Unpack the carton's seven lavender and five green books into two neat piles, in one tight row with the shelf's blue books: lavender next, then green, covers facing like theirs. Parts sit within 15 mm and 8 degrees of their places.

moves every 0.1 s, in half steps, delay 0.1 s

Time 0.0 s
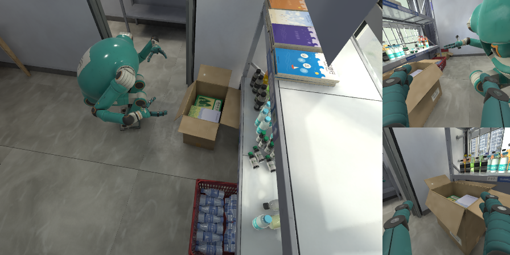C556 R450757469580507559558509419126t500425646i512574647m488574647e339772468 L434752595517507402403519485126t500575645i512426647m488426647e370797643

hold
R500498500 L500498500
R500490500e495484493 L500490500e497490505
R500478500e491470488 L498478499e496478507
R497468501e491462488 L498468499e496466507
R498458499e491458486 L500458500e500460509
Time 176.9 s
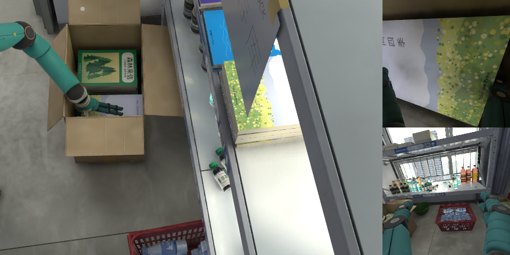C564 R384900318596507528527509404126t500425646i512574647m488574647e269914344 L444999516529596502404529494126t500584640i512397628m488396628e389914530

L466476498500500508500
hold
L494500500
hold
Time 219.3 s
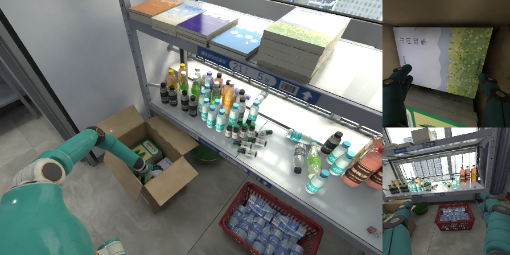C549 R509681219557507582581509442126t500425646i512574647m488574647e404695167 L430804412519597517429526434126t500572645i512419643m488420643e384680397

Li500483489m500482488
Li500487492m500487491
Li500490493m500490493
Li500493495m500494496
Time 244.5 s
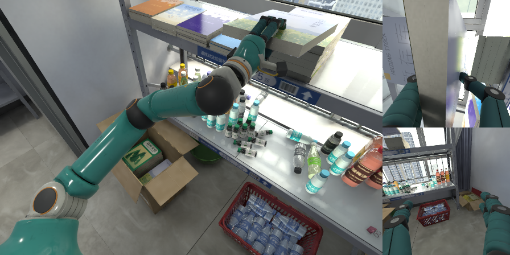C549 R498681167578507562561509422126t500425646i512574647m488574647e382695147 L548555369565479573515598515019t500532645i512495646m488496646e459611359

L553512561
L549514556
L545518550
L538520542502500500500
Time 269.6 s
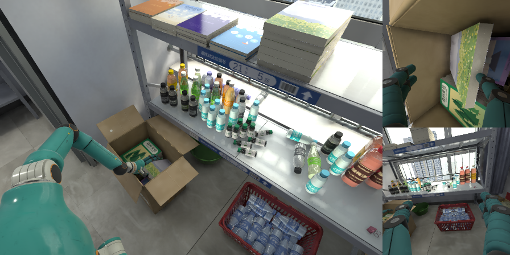C549 R509681219557507582581509442126t500425646i512574647m488574647e404695168 L432776415552571548447571453117t500568646i512434647m488434647e357675396

L535488522521500473500
hold
L533498524
hold
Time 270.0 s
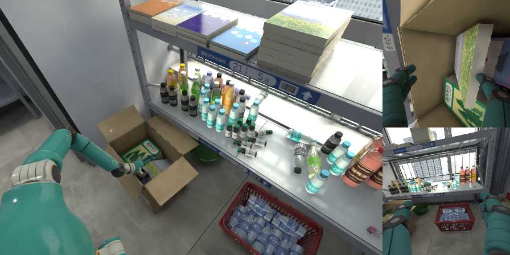C549 R509681219557507582581509442126t500425646i512574647m488574647e404695168 L432774415556566551451575456116t500567646i512434647m488434647e354677395

hold
L535496524517500479500
L535492524521500475500
L535490524521498473500
L537490526521498473500
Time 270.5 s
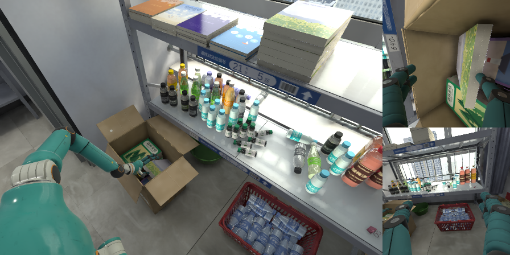C549 R509681219557507582581509442126t500425646i512574647m488574647e404695168 L432773415558562553453578459115t500567646i512434647m488434647e354677394

L537490526521498473500t500480504
L537494526521498473500
L517500513t500492502
L504500504507500490500t500505500
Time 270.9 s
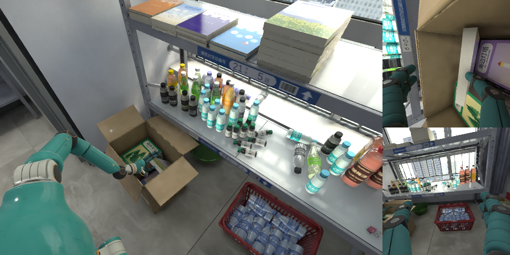C549 R510681219557507582581509442126t500425646i512574647m488574647e404695168 L437771418563551558462586466094t500546649i512434647m488434647e353682392

Lt500510499
Lt500513498
Lt500515497
Lt500514497
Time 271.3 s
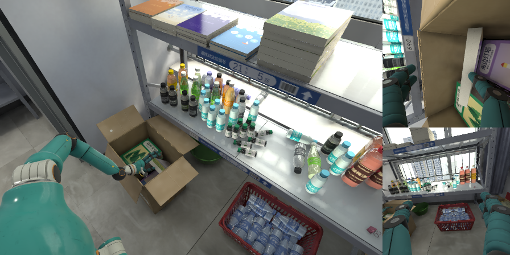C549 R509681219557507582581509442126t500425646i512574647m488574647e404695168 L437771418565549559464587467104t500555648i512434647m488434647e353683390

Lt500513497
Lt500509498
Lt500506498
Lt500502499
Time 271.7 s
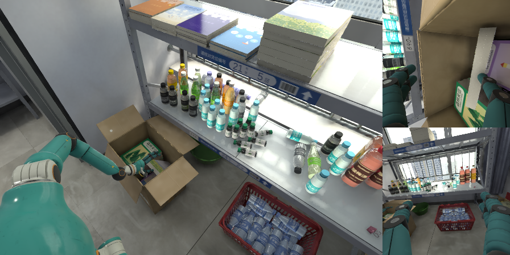C549 R509681219557507582581509442126t500425646i512574647m488574647e404695168 L437771418565549559464587467120t500571645i512434647m488434647e353684390

hold
Lt500497501
L504500504t500495502
L504506504500500500500t500494503
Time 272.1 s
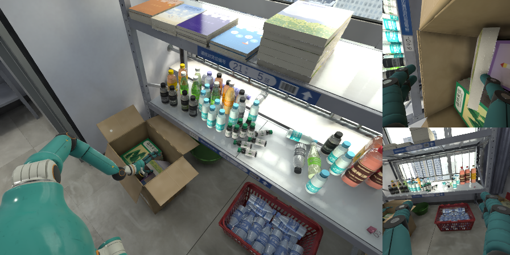C549 R509681219557507582581509442126t500425646i512574647m488574647e404695168 L436771418564549559464587467123t500574643i512434647m488434647e353684390

L506512506498500504500t500493503
L508514508496500504500t500493503
L508516510496500504500t500492503
L511518511498500502500
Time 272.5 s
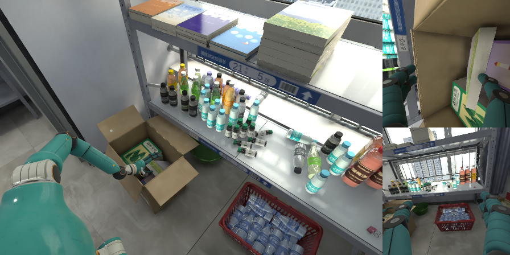C549 R509681219557507582581509442126t500425646i512574647m488574647e404695168 L436773417562555556460583463120t500571645i512434647m488434647e353683391

L511518513500500502500t500493503
L513520515500500500500t500492503
L515518517502498498500
L515512517506498496500t500490503
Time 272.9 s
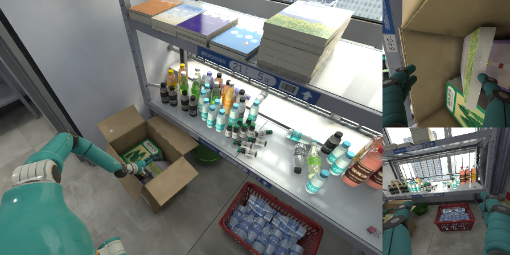C549 R509681219557507582581509442126t500425646i512574647m488574647e404695168 L436776417558563552454578457119t500570645i512434647m488434647e355681393

hold
Lt500490503
hold
L517504519510500492500t500489503
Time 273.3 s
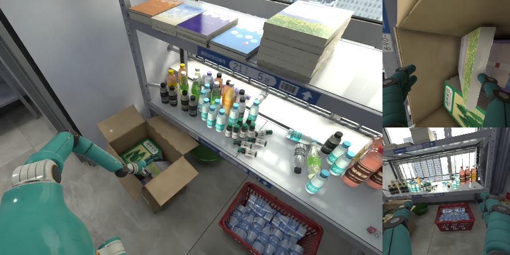C549 R509681219557507582581509442126t500425646i512574647m488574647e404695168 L435777416556565551453576456119t500570645i512434647m488434647e356681393

L513508515506500496500t500488504e512512497
L507512514502500500500t500487504
L503514510498500504500t500487504
L498512508498500506500t500487504
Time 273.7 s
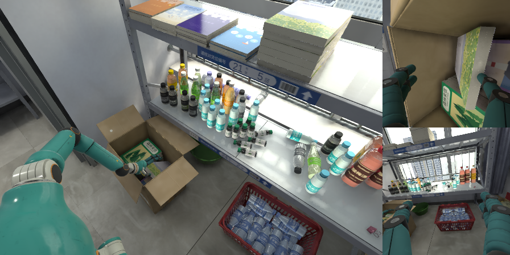C549 R509681219557507582581509442126t500425646i512574647m488574647e404695168 L435779416554569548449572453118t500569645i512434647m488434647e358679395

L496512506498500506500t500488503
L492512504496500508500t500490502
L490510503495500510500
L490510501493500510500t500496501
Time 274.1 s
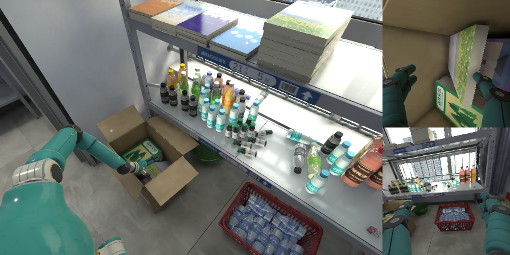C549 R510681219557507582581509442126t500425646i512574647m488574647e404695168 L433782415548576543444565448110t500561647i512434647m488434647e360677396

L488506497493500510500t500499500
L488502493493500510500t500502499
L488500491491500510500t500506498
L492500494491500510500t500508498
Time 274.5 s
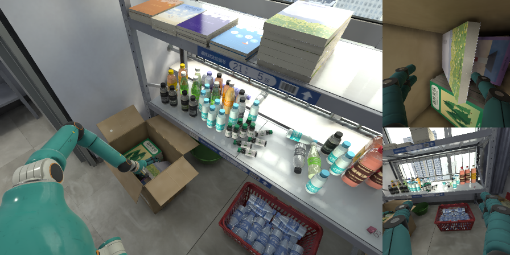C549 R510681219557507582581509442126t500425646i512574647m488574647e404695168 L431783414542582538439557444108t500559647i512434647m488434647e362674398

L494500496
L500500498498500502500t500504499
hold
L500500500
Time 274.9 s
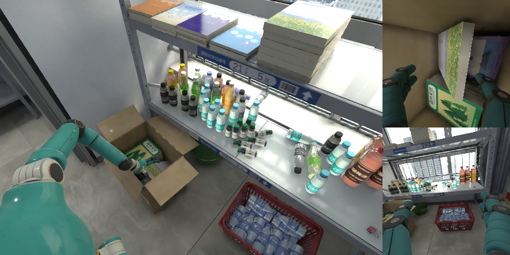C549 R510681219557507582581509442126t500425646i512574647m488574647e404695168 L430783413539585535437552442115t500566646i512434647m488434647e364672399

hold
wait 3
L510512503506500494500
L522522509511500487500
L525526513513500485500
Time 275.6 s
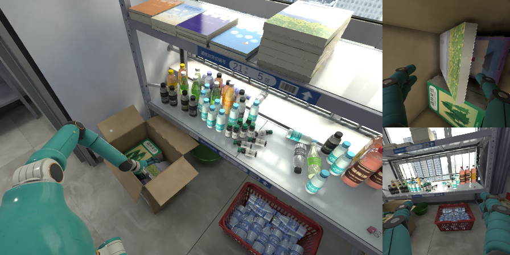C549 R510681219557507582581509442126t500425646i512574647m488574647e404695168 L431785414541583538439556444116t500567645i512434647m488434647e364674399

L521520517513500485500
L510512509
L504504502
hold
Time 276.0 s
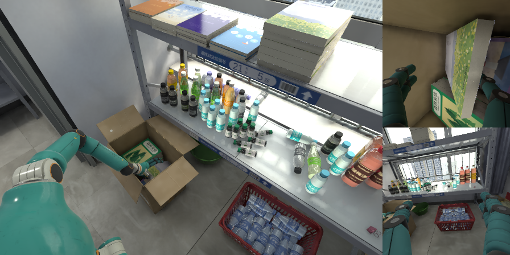C549 R510681219557507582581509442126t500425646i512574647m488574647e404695168 L435788416547577543443564448116t500567645i512434647m488434647e363683394

hold
L502500504t500499500i500504500m500504500e506498502
L504498506502500498500i500512500m500512500e506498502
L506496506i500512500m500512500
L506498506i500512500m500512500
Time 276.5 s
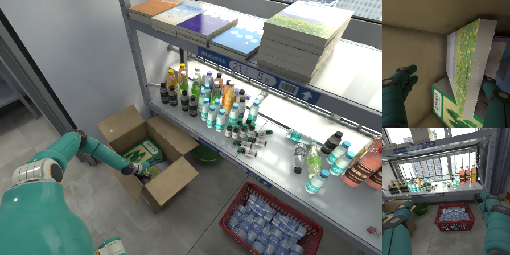C549 R510681219557507582581509442126t500425646i512574647m488574647e404695168 L436788417548576544444565448112t500568645i512439647m488439647e363683394

L508498508i500512500m500512500
L508496508i500512500m500512500
L508496510i500512500m500512500
L510496509i500512500m500512500
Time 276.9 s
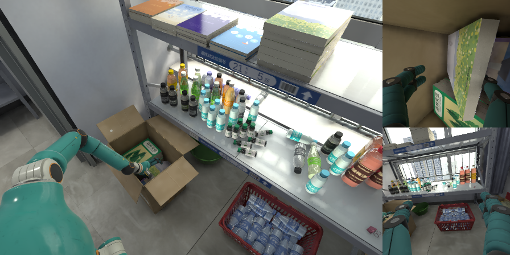C549 R510681219557507582581509442126t500425646i512574647m488574647e404695168 L436788418547577544444564448100t500571644i512454647m488454647e364682395

L510496509502500498500i500512500m500512500
L510496507i500512500m500512500
L508496508t500486502i500501500m500501500
L508496510t500476503i500504499m500504499
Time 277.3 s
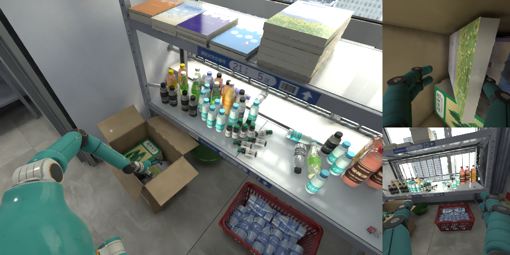C549 R510681219557507582581509442126t500425646i512574647m488574647e404695168 L438787419548576544444565449086t500571644i512468647m488468647e365682395

L508496510502500498500t500466502i500511497m500511497
L508496508t500464499i500518495m500518495
L508496508i500514496m500514496
L510498507t500471492i500520494m500520494
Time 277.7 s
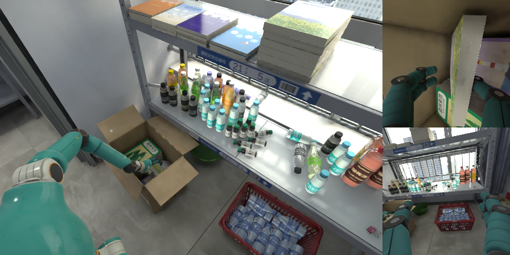C549 R510681219557507582581509442126t500425646i512574647m488574647e404695168 L439787420548575544444566449047t500542647i512478644m488478644e365683395

L510510509t500475491i500520495m500520495
L515522511t500499501i500486505m500486505
L519532515i500481506m500481506
L521540517t500503503i500479504m500479504
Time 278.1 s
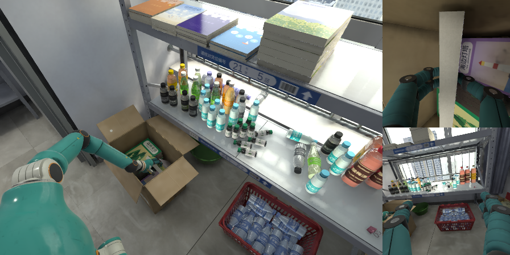C549 R509681219557507582581509442126t500425646i512574647m488574647e404695168 L441788422548575544444566449020t500526643i512488643m488488643e367684394

L513524511i500492501m500492501
L504506504i500500499m500499500
Lt500496500m500503499
hold
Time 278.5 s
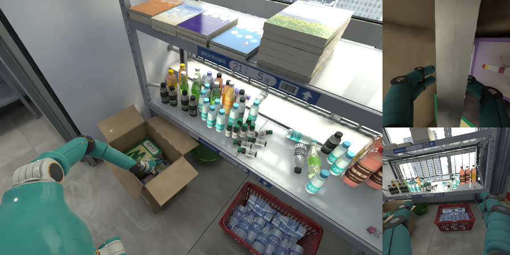C549 R510681219557507582581509442126t500425646i512574647m488574647e404695168 L443794424549575544444566449043t500531646i512471647m488471647e371690391

Lt500495499
L502500504t500496499i500503500m500504500
L504506506t500497499i500504500m500504500
L508512508t500498499i500504500m500504500
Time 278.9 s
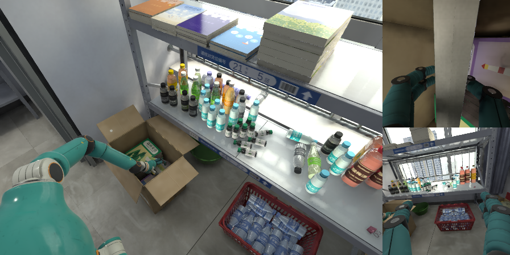C549 R510681219557507582581509442126t500425646i512574647m488574647e404695168 L443795424548575544444566449039t500530646i512474646m488475646e371690391

L506510506i500504500m500504500
L504502504t500498499i500504500m500504500
Lt500498499i500504500m500504500
Lt500499499i500504500m500504500
Li500504500m500504500
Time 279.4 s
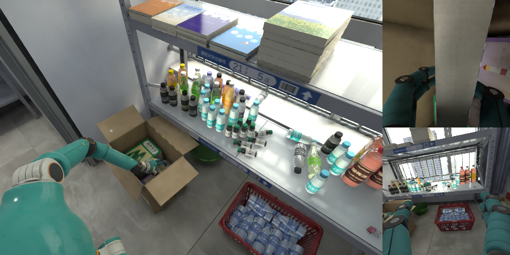C549 R510681219557507582581509442126t500425646i512574647m488574647e404695168 L444796425548575544444566449036t500533646i512480646m488480646e372692390

L500496502t500499500i500504501m500504501
Lt500499500i500504500m500504500
Lt500499500i500505500m500505500
Lt500499500i500505500m500506500
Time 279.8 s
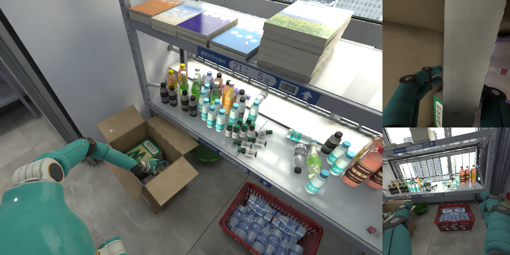C549 R510681219557507582581509442126t500425646i512574647m488574647e404695168 L444796425549575544444566449035t500536646i512484647m488485647e372691390

Lt500499500i500505500m500505500
Lt500499500i500505500m500505500
L500496502t500499500i500505500m500506500
Lt500499499i500505500m500505500
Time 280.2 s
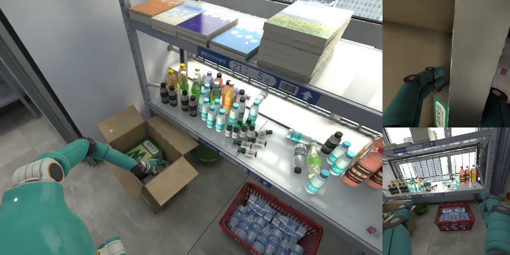C549 R510681219557507582581509442126t500425646i512574647m488574647e404695168 L444796425549575544444566449031t500540646i512491647m488492647e372691390

Lt500500499i500505500m500504500
Lt500492499i500504498m500504498
Lt500480496i500510494m500510494
Lt500470492i500516490m500516490
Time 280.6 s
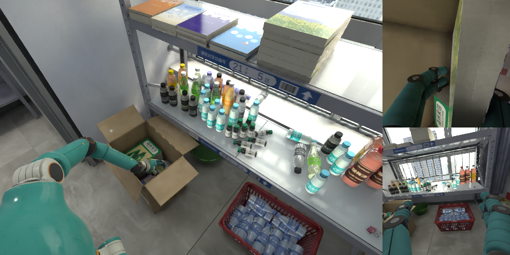C549 R510681219557507582581509442126t500425646i512574647m488574647e404695168 L444796425549575544445566449027t500540646i512496646m488496646e372691390

L502496502t500470491i500515491m500516491
Lt500471491i500516492m500517491
L500492500
L492474494e489476517
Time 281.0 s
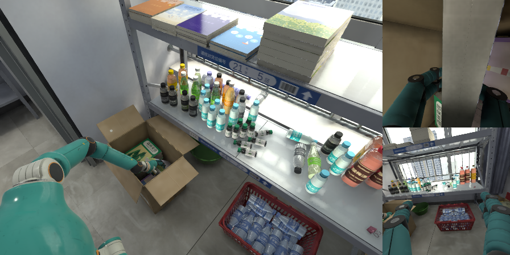C549 R510681219557507582581509442126t500425646i512574647m488574647e404695168 L445796425549575544445566449018t500534645i512499644m488499644e372691390

L485454489m500518490e477458525
L485438487502500500500e471446527
L487422489504500498500i500517490m500519489e469442528
L492408492504500496500e469434528
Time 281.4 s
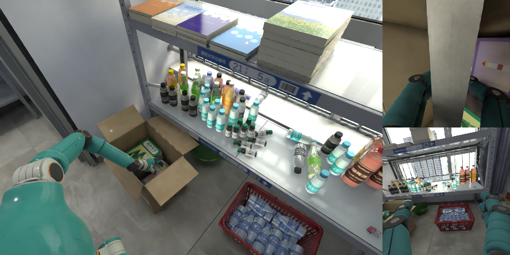C549 R510681219557507582581509442126t500425646i512574647m488574647e404695168 L442786423549575545445566449019t500534645i512498645m488498645e369684394

L496398494504500494500e469428526
L496394496506500492500e473424523
L496392498508500492500e477422519
L498390498508500494500e481420515
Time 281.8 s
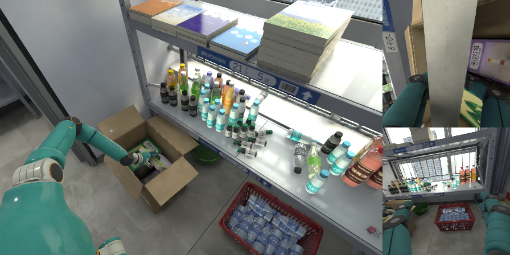C549 R510681219557507582581509442126t500425646i512574647m488574647e404695168 L441764422552571547448570452019t500534644i512498645m488498646e362668400

L498390498506500494500e487416511
L498390498506500492500t500473492i500518489m500520487e486410507
L500390498508502492500
L504396494508502492500
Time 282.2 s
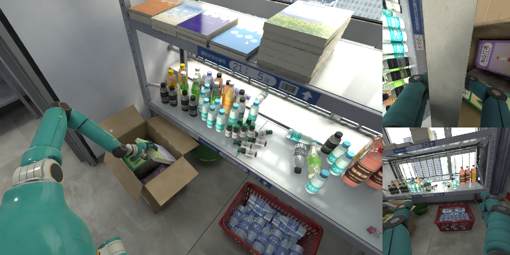C549 R510681219557507582581509442126t500425646i512574647m488574647e404695168 L441740422555567550451574455019t500534645i512498645m488498646e358649403

L509404490506506494500
L525420477506514494500
L540436466506522494500
L554450455504528496500
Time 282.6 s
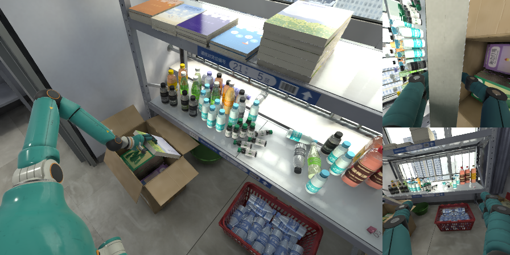C549 R510681219557507582581509442126t500425646i512574647m488574647e404695168 L446720417563562547450578463019t500534645i512498645m488499645e357631401

L563458449502534496500
L565464447502536496500
L565464445502536496500
L565464445502536496500
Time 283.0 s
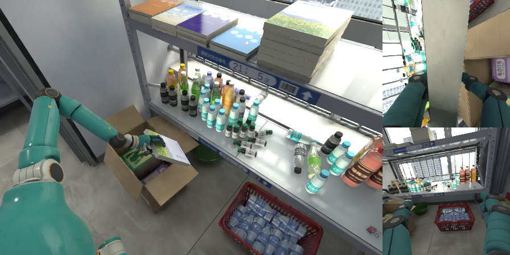C549 R510681219557507582581509442126t500425646i512574647m488574647e404695168 L459713407573560531445580476019t500534645i512498645m488499645e358631402

L565462447502536496500
L567462447502536496500
L567464445502534496500e529514511
L565464445502536496500
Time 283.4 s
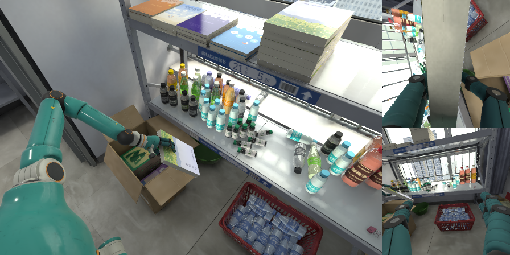C549 R510681219557507582581509442126t500425646i512574647m488574647e404695168 L474705394581558511442581492019t500534645i512498645m488499645e361635403

L567462447502536496500
L567462447500536496500
L565462447500536496500
L558462453500532496500i500519488m500520487
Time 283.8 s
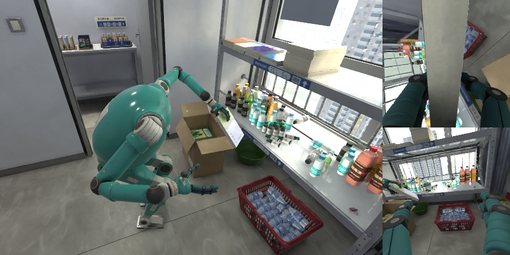C533 R520674416587507549548509413126t500425646i512574647m488574647e402688415 L571691572569556455452583530019t500534645i512498645m488499645e475631644

L529466439498530496500e550480480
L524472451498524496500e547480477
L513480473498512496500e526488486
L503488494498504496500e504492498
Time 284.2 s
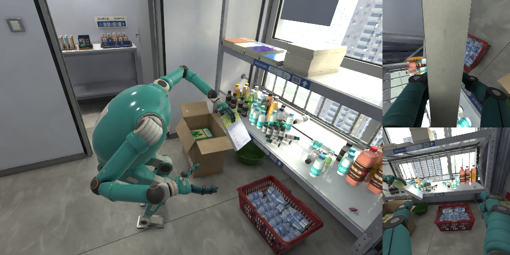C533 R520674416587507549548509413126t500425646i512574647m488574647e402688415 L577686559560555442460584538019t500534645i512498645m488499645e486628639

hold
L498492501
hold
hold
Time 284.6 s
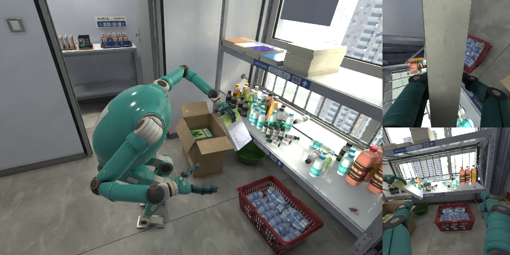C533 R520674416587507549549509413126t500425646i512574647m488574647e402688415 L576685559560554441461584538019t500534645i512498645m488499645e487627639

B500499498
B499494488
B497486473
B495479459
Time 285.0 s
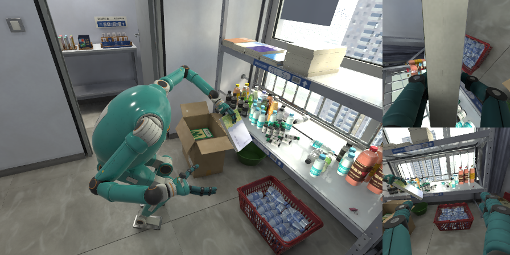C533 R518674413588508547546509412126t500425646i512574647m488574647e401688414 L578686554558554440462584539019t500534645i512498645m488499645e489627637

B494473448
B494471443
Lm500521486 B494472444
B494475449
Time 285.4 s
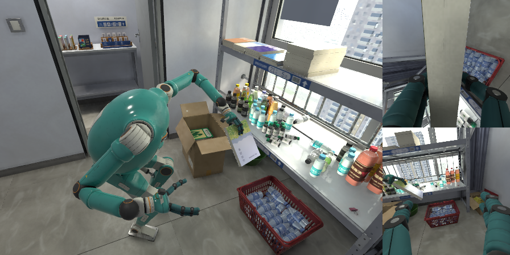C533 R497675384595507530530509405126t500425646i512574647m488574647e382688407 L582685512546555430470584545019t500534645i512498645m488499645e511627609

B495480460
B497487475
B499495490
hold
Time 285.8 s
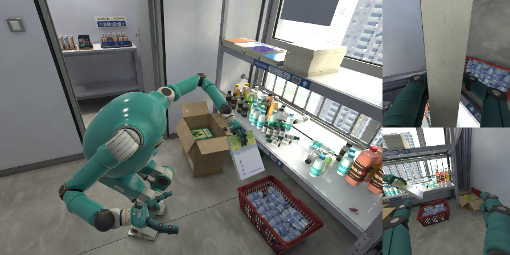C533 R485675372597507522521509403126t500425646i512574647m488574647e372688405 L581685493540555427474584548019t500534645i512498645m488499645e518627595

hold
hold
hold
Re500500500 L503452510493488495500e482500517
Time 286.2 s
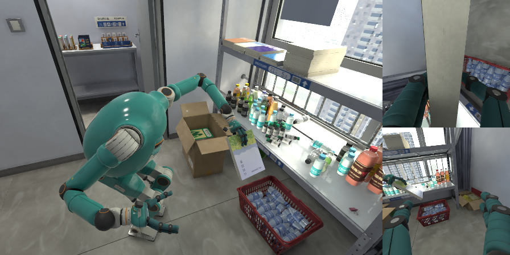C533 R486674373597507522522509403126t500425646i512574647m488574647e373688406 L581685494541555427474584548019t500534645i512498645m488499645e518627596

L508410519488474491500e466494530
L509390525486468487500
L509390520484470488500
L509390520484470488500
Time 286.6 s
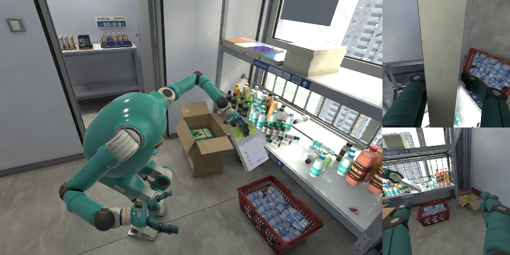C533 R486674373597507522522509403126t500425646i512574647m488574647e373689405 L582668498556547432471588537019t500535645i512498645m488499645e512626600

L509392520486470487500
L509392520488470486500
L509392520488470486500
L509392520490470485500
